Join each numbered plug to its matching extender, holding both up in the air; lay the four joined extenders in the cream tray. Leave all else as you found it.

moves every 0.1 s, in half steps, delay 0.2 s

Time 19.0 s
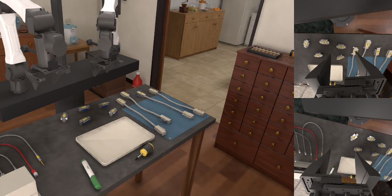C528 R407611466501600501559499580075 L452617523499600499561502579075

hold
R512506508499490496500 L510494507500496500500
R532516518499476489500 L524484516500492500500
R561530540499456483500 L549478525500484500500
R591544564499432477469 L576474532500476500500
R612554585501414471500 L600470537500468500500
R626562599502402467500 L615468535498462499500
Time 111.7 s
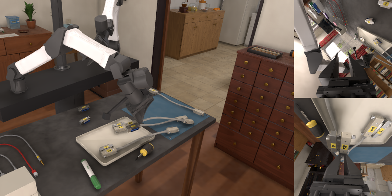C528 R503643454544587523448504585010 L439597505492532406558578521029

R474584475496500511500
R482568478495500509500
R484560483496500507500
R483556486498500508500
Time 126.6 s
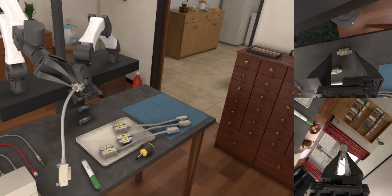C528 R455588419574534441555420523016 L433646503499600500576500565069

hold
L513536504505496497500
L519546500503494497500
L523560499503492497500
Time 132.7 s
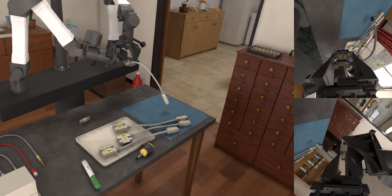C528 R482606533590527535501420560016 L487610538499582443584469455054

hold
hold
hold
hold
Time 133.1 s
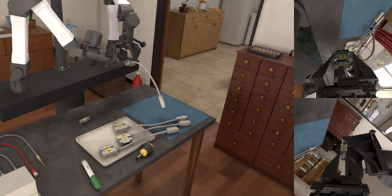C528 R482606533590527535501420560016 L487610538499582443584469455054

hold
R519458506503500484500 L491492489498504499500
R515462505502498486500 L484492485498508499500
L478492483496510499500
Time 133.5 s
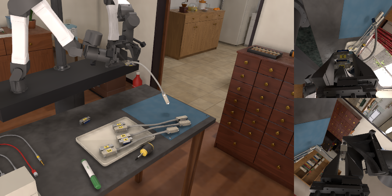C528 R482606533590527535501420560016 L487610538499582443584469455054

R513464506 L475490480496510501500
R510472509501496490500 L479482473489510501500
R507478512 L483474466485510502500
R515466507500500485500 L478480470486510506500
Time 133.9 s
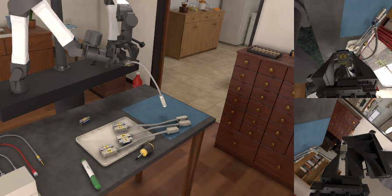C528 R482606533590527535501420560016 L485610537498582443583469453054

R524452497502504480500 L469488480491512510500
R533440489501510475500 L462494486494512513500
R536432484502512471500 L457498489495514515500
R537438488502510473500 L455490482491516516500
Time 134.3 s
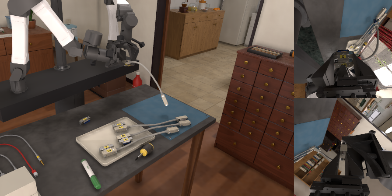C528 R482606533590527535501420560016 L485609537497582443583469453054

R532450499501506477500 L456480468485518516500
R512480522501496490500 L463456443472520510500
R496510541500488500500 L472434420459522504500
R492516541499486502500 L474428415455522503500
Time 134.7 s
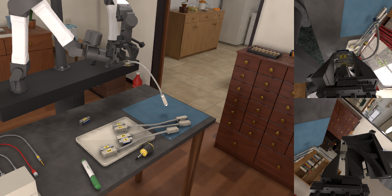C528 R482606533590527534501420560016 L484609537497582442583470452054

R492516541
hold
hold
hold
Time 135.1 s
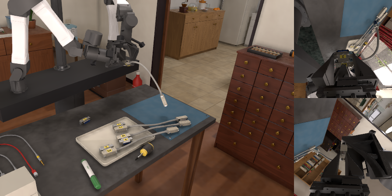C528 R482606534590527535501420560016 L484609537496581442583470452054

R470550564500482513500 L450378376429538506500
R448580589501476525500 L427326342403552508500
R432604611500470534500 L401276317383568508500
R420620626498462539500 L377232299365580509500
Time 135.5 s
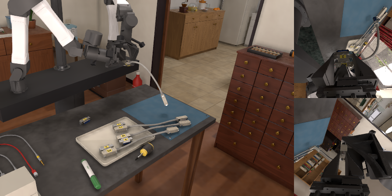C528 R482607534590527534502420560016 L484609537497581442583469453054

R416624631499456544500 L368214290359586509500
R412624630 L361202286353588509500
R411622627 L359200283
R416614618498454541500 L365212287357586509500
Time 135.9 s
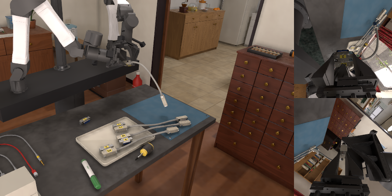C528 R483608536591527532503420559016 L485609537496581442582470452054

R436580587499462531500 L398278316386566509500
R461540551499472516500 L433354356420542509500
R485498521501484502500 L465424416456520505500
R506460495502496488500 L489480474489502503500
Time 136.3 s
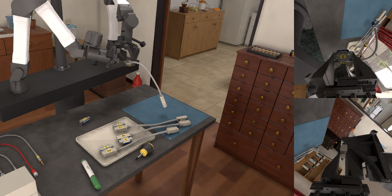C528 R483608536591527532503420559016 L485609537497582443582469451054

R514438481501502482500 L501506509506494502500
R518428474501506477500 L506518529515490500500
R514440483501502482500 L500504508506496502500
R506454500500496487500 L493488483493502502500
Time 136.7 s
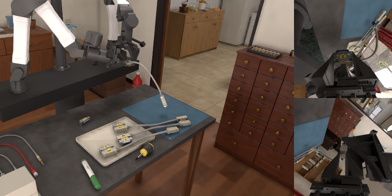C528 R484607535591526531503419559016 L486610539498583445582470452054

R503458503 L490484478489504503500
L491484476
R505460504 L491484476
hold
R503462505499496489500 L489480474487504502500
R486502540501484502500 L475430423460518502500
R463554581504468520500 L453362360422538503500
R436592612502458534500 L416288317388560505500
R413624641502448547500 L375218286358584507500
R407634647499446550500 L357192278349592508500
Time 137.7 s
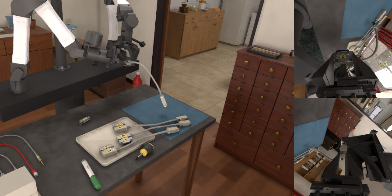C528 R483607536591526532503419559016 L485610538498583444583470452054

R405636647499446552500 L350182274345596509500
R403634638 L346178271342598510500
R406628630495450549500 L349182270342598510500
R426602599497458539500 L382242292368578508500
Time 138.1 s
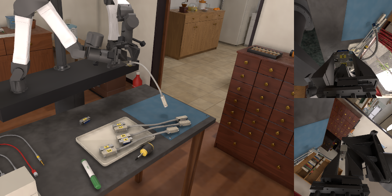C528 R483609539590527534502418558016 L486610539498583445583471452054

R452568561496470526500 L424322330403552504500
R480518523498484508500 L457398395443528501500
R509464490499500489500 L482470463481508500500
R519438472500506479500 L494500505502498499500
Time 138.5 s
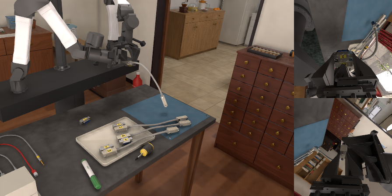C528 R484609538590526534502418557016 L486610540498584446583471452054

R524426463501510475500 L503516530513492498500
R521436473501508477500 L498508514507496498500
R514454490501502484500 L491492489496502501500
R510460495500500485500 L487486479491504501500
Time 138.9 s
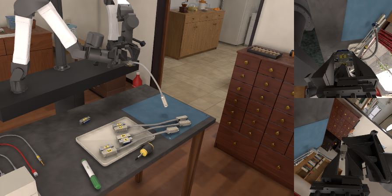C528 R485608536591525532502418557016 L486611541500585447583471452054

R509460497 L486486477489506503500
hold
hold
hold
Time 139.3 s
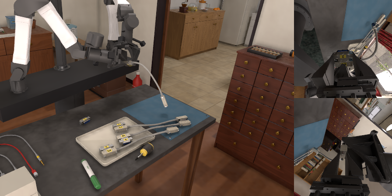C528 R485608536591525532502418557016 L486611541500585447583471452054

hold
R484516531508484502500 L465424410455524505500
R455566566513466519500 L438358347419542506500
R427602595515452532500 L401288304386564511500
R405628617514442542500 L368226275360586512500
R400632628511440547500 L353208269352592513500
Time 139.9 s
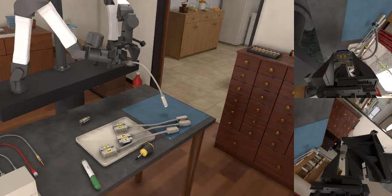C528 R484608537591525534501417556016 L486611540499584446583471453054

R398630634506440548500 L346202266349596514500
L346200266347596516500
L346198265347596516500
R398622621
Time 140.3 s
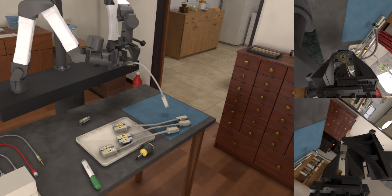C528 R484610539589521539498414551016 L486610540499585447583470452054

hold
hold
R500500500500500500500 L500500500500500500500
hold
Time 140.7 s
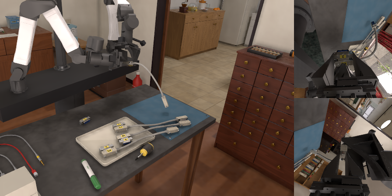C528 R485610540589521540497414551016 L486610540499585447583470452054

hold
hold
hold
hold
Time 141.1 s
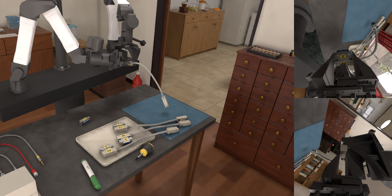C528 R485609539590520539497414550016 L487611542501586449582471452054

L495496490495502503500
L497498495498500501500
L499498498
hold
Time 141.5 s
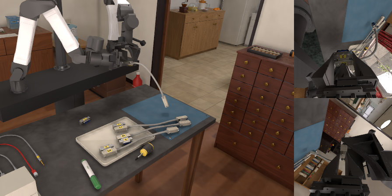C528 R485609539590520539497414550016 L487611542501586449582471452054

hold
hold
R496504505499498502500
R499500502500500500500
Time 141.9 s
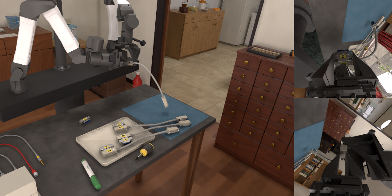C528 R485609539590520539497414550016 L487611542501586449583471452054

R500500500
hold
hold
hold
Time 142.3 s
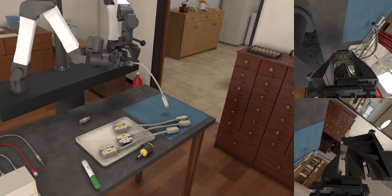C528 R485609539590520538497414550016 L487611542501586449583471452054

hold
hold
hold
hold
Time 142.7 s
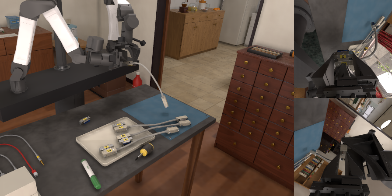C528 R485609539590520538497414550016 L487611542501586449583471452054

hold
hold
hold
hold
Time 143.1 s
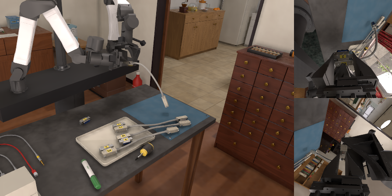C528 R485609539590520538497414550016 L487611542501586449583471452054

hold
R483520549498488506500 L468436421458522506500
R462540595496476511500 L439372352419542511500
R438566634496464520500 L406300302385566513500
R417586663495452530500 L375238267357586515500
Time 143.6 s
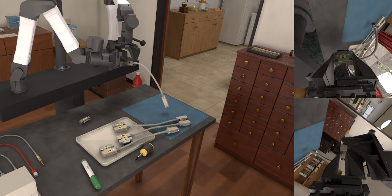C528 R485609539590520539497414550016 L487611542501586449583471452054

R411592667496446532500 L364216255349592516500
R411592667496442532500 L357204249342594516500
L358202247
R416584650495442530500 L364216253346588518500
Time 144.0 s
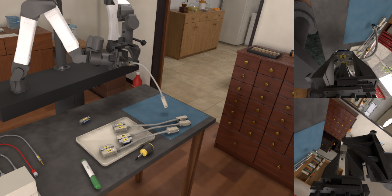C528 R485610542591521536499414551016 L487611543499586450582471450054

R439558611498454520500 L401284290376564514500
R465528565499468510500 L442364342413538511500
R489494524501482498500 L475430411453516504500
R508460488500496485500 L501486477487498500500
